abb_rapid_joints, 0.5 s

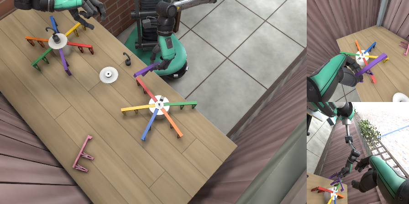R joints 76 55 -43 77 134 -89 -91, 516 -227 380, 34 54 -77, -39 83 40, 34, tips 15 23 124, 24 72 125, 6 72 125, -10 40 66, -21 39 60. L joints 73 19 -68 89 39 -81 104, 587 -34 179, 11 -49 -87, -85 -50 18, 9, tips 16 -34 124, 21 -59 126, 3 -58 125, -9 -40 66, -21 -39 60. Torso joints 305. Base. Camera 1067 -75 1023, -35 3 -94, 8 100 0
T_ROB_R: MoveAbsJ [75.8,55.3,-42.7,76.5,134.5,-88.7,-90.9], vmax, fine, tool0;
T_ROB_R: g_MoveTo 33.8;
T_ROB_R: Set_thumb [15.0,22.8,124.2];
T_ROB_R: Set_index [23.6,71.6,125.3];
T_ROB_R: Set_middle [6.5,71.7,125.2];
T_ROB_R: Set_ring [-9.9,40.1,66.0];
T_ROB_R: Set_little [-21.2,39.0,59.7];
T_ROB_L: MoveAbsJ [72.6,19.4,-67.8,88.7,39.4,-81.2,104.0], vmax, fine, tool0;
T_ROB_L: g_MoveTo 9.1;
T_ROB_L: Set_thumb [15.6,-34.4,124.4];
T_ROB_L: Set_index [20.8,-59.0,125.7];
T_ROB_L: Set_middle [3.2,-58.0,125.1];
T_ROB_L: Set_ring [-9.5,-40.1,66.1];
T_ROB_L: Set_little [-20.8,-39.1,59.7];
Set_torso [304.7];
Set_base [0.0,0.0,0.0];

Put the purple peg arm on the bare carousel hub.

T_ROB_R: MoveAbsJ [75.8,55.3,-42.7,76.6,134.5,-88.6,-90.9], vmax, fine, tool0;
T_ROB_R: g_MoveTo 34.1;
T_ROB_R: Set_thumb [15.1,22.6,124.2];
T_ROB_R: Set_index [23.6,71.6,125.2];
T_ROB_R: Set_middle [6.0,71.7,125.5];
T_ROB_R: Set_ring [-9.9,40.2,66.6];
T_ROB_R: Set_little [-20.5,39.0,59.9];
T_ROB_L: MoveAbsJ [77.8,4.7,-76.2,65.0,32.5,-104.9,112.0], vmax, fine, tool0;
T_ROB_L: g_MoveTo 0.0;
T_ROB_L: Set_thumb [16.1,-47.4,120.4];
T_ROB_L: Set_index [20.7,-53.0,124.2];
T_ROB_L: Set_middle [3.9,-52.9,123.2];
T_ROB_L: Set_ring [-10.2,-40.3,66.1];
T_ROB_L: Set_little [-21.2,-39.1,60.1];
Set_base [-0.1,0.0,0.0];
